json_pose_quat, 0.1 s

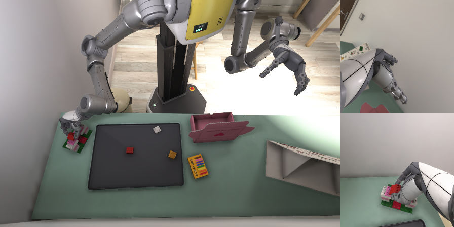R 210 -741 101, 33 -35 -87, -77 -64 -3, 14, tips 15 30 134, 17 71 135, 7 48 68, -11 47 60. L 525 15 440, 47 -86 -20, -88 -46 -10, 104, tips 9 10 133, 25 -112 135, 6 -113 135, -11 -113 131. Base. Camera 677 -520 943, -38 25 -89, 47 88 5
{"right": {"position": [0.210, -0.741, 0.101], "rotation": [0.093, 0.875, -0.415, 0.233], "gripper": 0.014, "thumb": [0.015, 0.030, 0.134], "index": [0.017, 0.071, 0.135], "middle": [0.007, 0.048, 0.068], "ring": [-0.011, 0.047, 0.060]}, "left": {"position": [0.525, 0.015, 0.440], "rotation": [0.296, 0.646, -0.429, 0.558], "gripper": 0.104, "thumb": [0.009, 0.010, 0.133], "index": [0.025, -0.112, 0.135], "middle": [0.006, -0.113, 0.135], "ring": [-0.011, -0.113, 0.131]}, "base": [0.000, 0.000, 0.000]}

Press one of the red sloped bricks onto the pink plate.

{"right": {"position": [0.210, -0.742, 0.094], "rotation": [0.092, 0.876, -0.413, 0.233], "gripper": 0.000, "thumb": [0.021, 0.064, 0.121], "index": [0.022, 0.039, 0.121]}, "left": {"rotation": [0.296, 0.645, -0.428, 0.559]}}
